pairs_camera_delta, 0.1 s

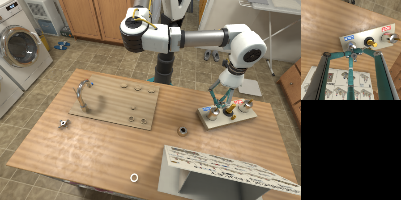R 314 14 693, 4 60 80, 88 35 -31, 12, tips 0 -4 199, 16 8 199, -13 7 198. Base. Camera 698, 5 -59 -81

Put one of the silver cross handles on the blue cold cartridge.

position x=+0 y=+5 z=+7 rotation rx=+1.0 ry=-0.8 rz=+1.2 grip=-12 thumb thumb_x=+0 thumb_y=+7 thumb_z=-2 index index_x=-15 index_y=-6 index_z=-5 middle middle_x=+15 middle_y=-6 middle_z=-6 | base forward=+0 left=+0 turn_left=+0.0
